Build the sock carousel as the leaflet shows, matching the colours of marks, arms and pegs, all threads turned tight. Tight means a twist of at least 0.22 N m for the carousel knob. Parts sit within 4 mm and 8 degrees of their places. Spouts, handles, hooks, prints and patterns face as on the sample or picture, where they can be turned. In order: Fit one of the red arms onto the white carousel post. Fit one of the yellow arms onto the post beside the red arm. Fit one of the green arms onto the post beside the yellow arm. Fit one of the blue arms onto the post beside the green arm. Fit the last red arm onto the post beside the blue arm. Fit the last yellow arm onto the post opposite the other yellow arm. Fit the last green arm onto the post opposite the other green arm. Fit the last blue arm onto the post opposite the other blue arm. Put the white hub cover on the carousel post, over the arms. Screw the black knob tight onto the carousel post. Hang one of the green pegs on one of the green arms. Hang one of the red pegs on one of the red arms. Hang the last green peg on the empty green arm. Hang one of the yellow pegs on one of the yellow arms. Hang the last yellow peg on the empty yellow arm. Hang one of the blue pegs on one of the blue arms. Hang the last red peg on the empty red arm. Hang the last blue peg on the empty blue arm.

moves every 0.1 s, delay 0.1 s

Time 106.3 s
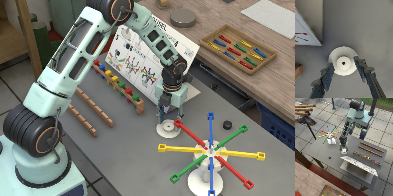C545 R519779497500600500585500447057e476639469

R501508500
R500504500
hold
hold
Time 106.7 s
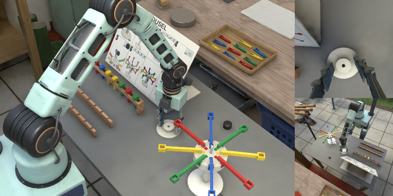C545 R519782497500600500585500447057e477640469

R500500500500500500460
R500500500500500500490
R500500500500500500460
R500500500500500500460
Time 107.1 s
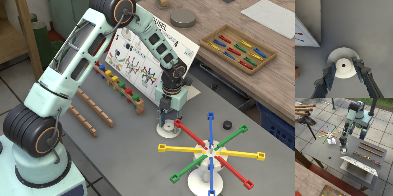C545 R519782497500600500585500447036e477640469

R500501500500500500464
hold
hold
hold
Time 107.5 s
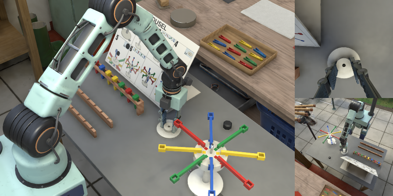C545 R519782497500600500585500447035e477640469

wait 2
R500494500
R500486500
R501472499
R501460498500501500500
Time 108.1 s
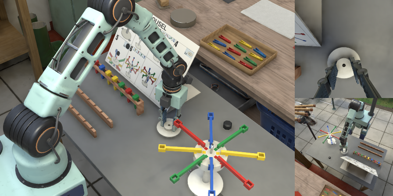C545 R519777497500600500585500447035e474636467

R502452495500503500500
R504448492500504500500
R506448488500505501500
R508451483499505501500
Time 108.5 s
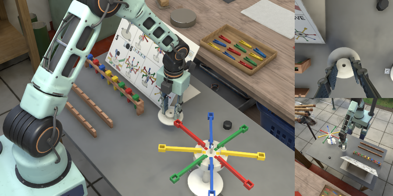C545 R520756494501600501582500443035e467623458

R511453477499505500500
R513456473500505500500
R516461466500506501500
R517469462500505501500
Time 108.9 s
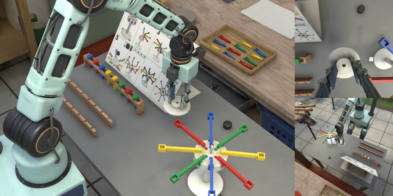C545 R526735483501600501578500437035e462615447

R520476458499505500500
R521482455499505500500
R522487454500505500500e505498488
R523491452500505500500
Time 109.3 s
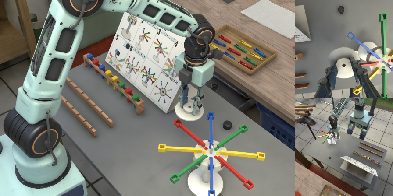C545 R534725464500600500572500431035e463612439

R523493452499505500500
R522496453499505500500
R519501460
R514506470
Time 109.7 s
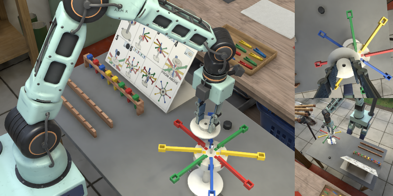C545 R544723444500600500567500426035e468613434

R508510484
R503511495
R500508500
hold
